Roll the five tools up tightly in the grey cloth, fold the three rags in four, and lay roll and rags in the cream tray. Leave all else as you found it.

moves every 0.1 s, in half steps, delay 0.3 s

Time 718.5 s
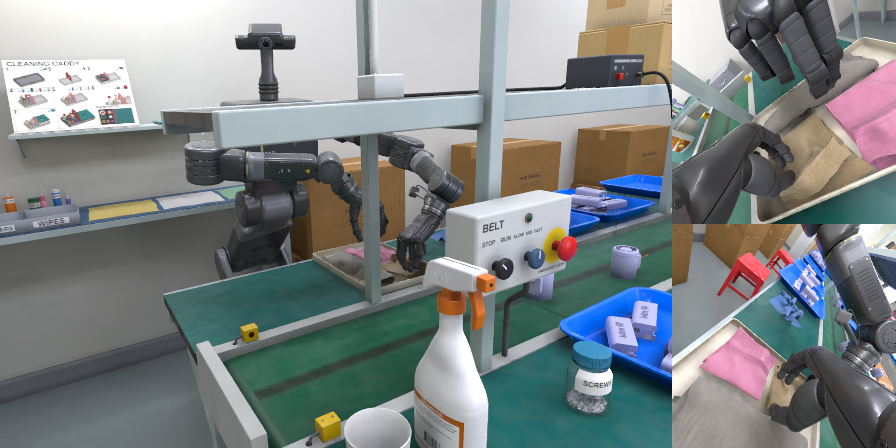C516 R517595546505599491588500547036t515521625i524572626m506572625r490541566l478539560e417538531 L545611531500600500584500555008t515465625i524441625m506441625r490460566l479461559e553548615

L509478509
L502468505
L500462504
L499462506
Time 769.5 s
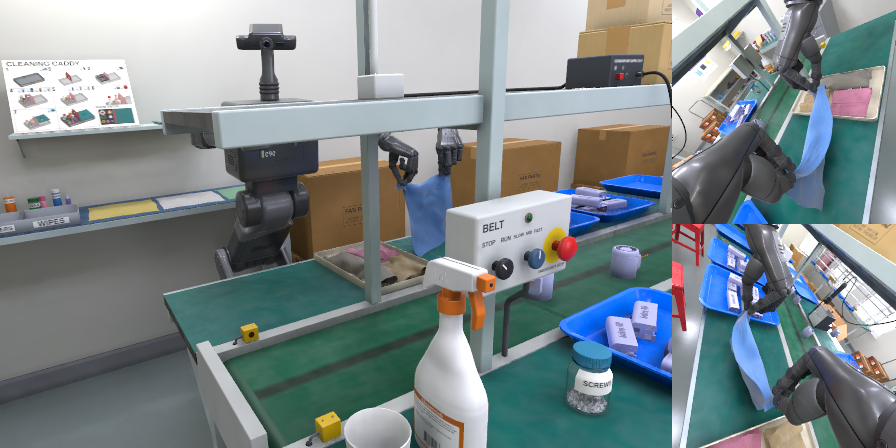C516 R546563577505600499599495487000t515535623i523545624m506542623r490543556l478541551e448519545 L579562602500600495516505598000t515469624i522458623m504458623r490457556l478458551e568525702

R488446501500508500500e494442508 L494446490500508500500
R487450500500508500500e494448508 L493450492500508500500
R487448503500508500500 L493448492500506500500
R487458503500506500500 L494458495500506500500
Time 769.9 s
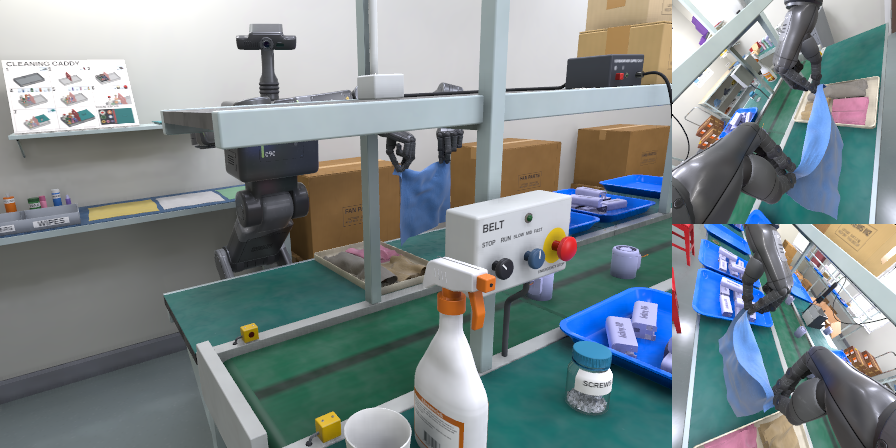C516 R544552576505600499598495481000t515535623i523545624m506542623r490543556l478541551e446510545 L579552600499600495522505597000t515469624i522458623m504458623r490457556l478458551e570524697

R490468502500504500500e498474508 L496468495e505498491
Re499478506 L496482498e504502488
L496492498e502502496
R497498501
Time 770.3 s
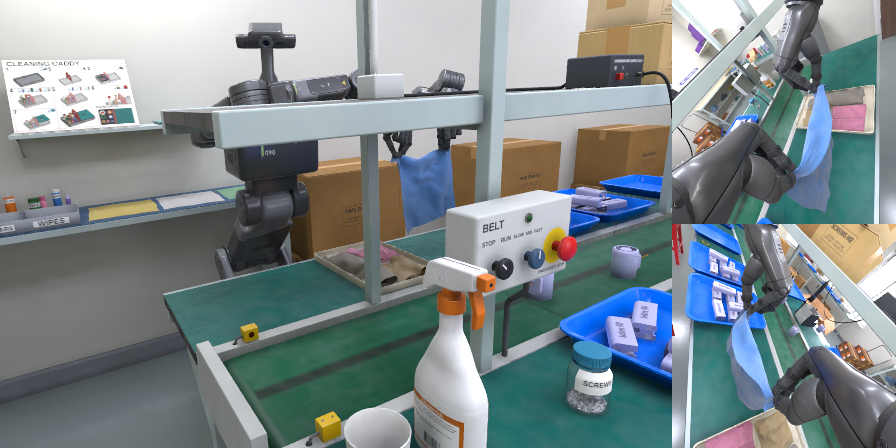C516 R542544577505600499597495477000t515535623i523545624m506542623r490543556l478541551e445503546 L578543599499600495527505596000t515469624i522458623m504458623r490457556l478458551e571523694

hold
hold
hold
hold
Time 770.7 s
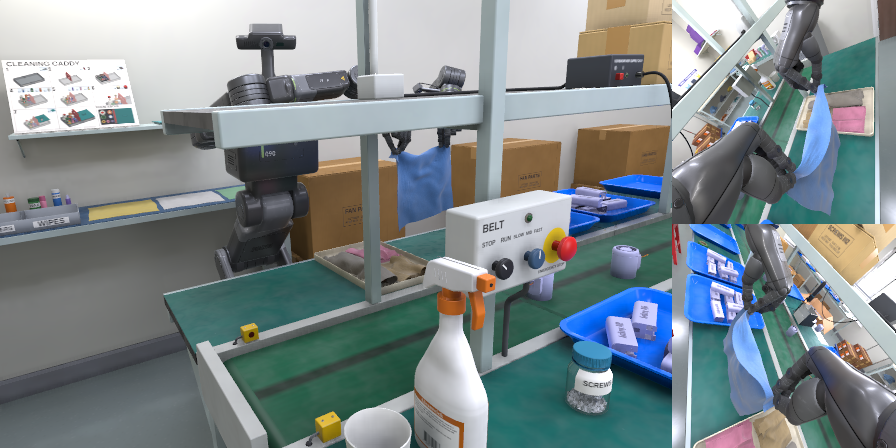C516 R542542576505600499597495476000t515535623i523545624m506542623r490543556l478541551e445501546 L578542598498600495527505596000t515469624i522458623m504458623r490457556l478458551e571523693

hold
hold
hold
hold
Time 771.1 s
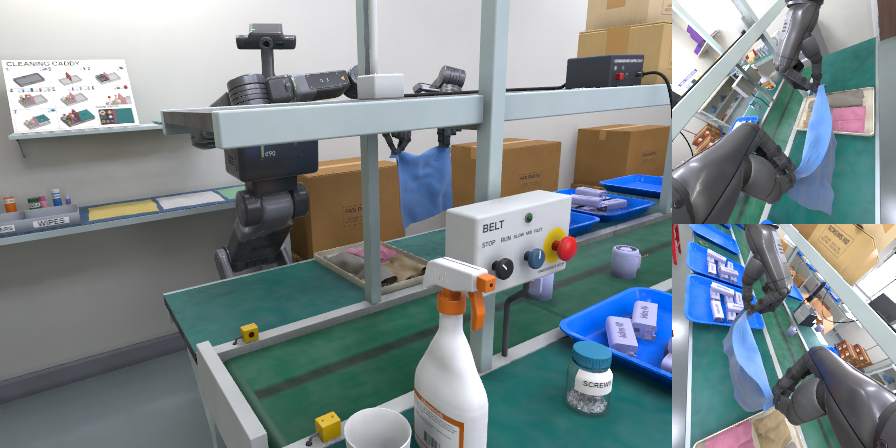C516 R542542577505600499597495476000t515535623i523545624m506542623r490543556l478541551e445501546 L578542599498600495527505596000t515469624i522458623m504458623r490457556l478458551e571523693

hold
hold
L497496501
hold
